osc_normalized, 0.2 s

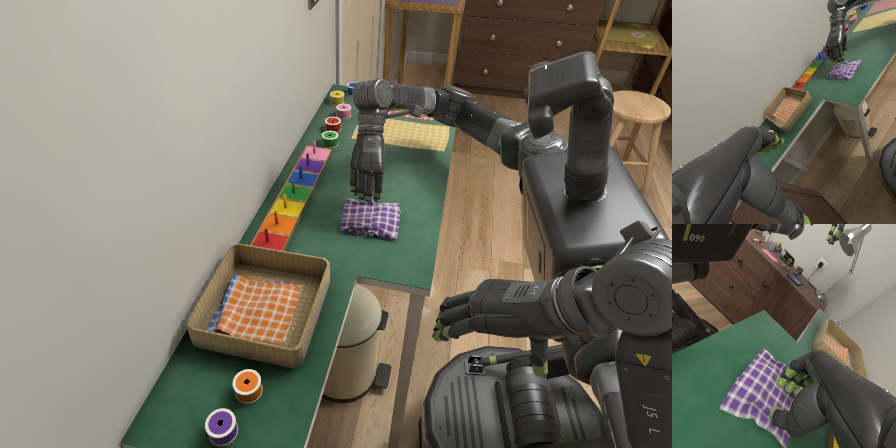R 444 -217 885, 0 0 -100, -1 100 0, 28, tips 15 25 124, 21 68 126, 4 68 125, -12 68 122, -28 71 109. L 286 335 1083, 0 0 -100, -86 52 0, 96, tips 15 12 123, 21 -106 124, 4 -106 125, -13 -107 122, -28 -104 102. Base. Camera 446 702 1598, 7 -74 -67, -100 -9 -1

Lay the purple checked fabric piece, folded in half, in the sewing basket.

[-0.002, -0.087, 0.003, 0.001, -0.008, -0.027, 0.42, 0.000, 0.000, 0.000, 0.000, 0.000, 0.000, 0.000, 0.000, 0.000, 0.000, 0.000, 0.000, 0.000, 0.000, 0.000, 0.000, 0.000, 0.000, 0.000, 0.000, 0.000, -1.00, 0.000, 0.000, 0.000, 0.000, 0.000, 0.000, 0.000, 0.000, 0.000, 0.000, 0.000, 0.000, 0.000, 0.000, 0.000, 0.000, 0.000, 0.000]
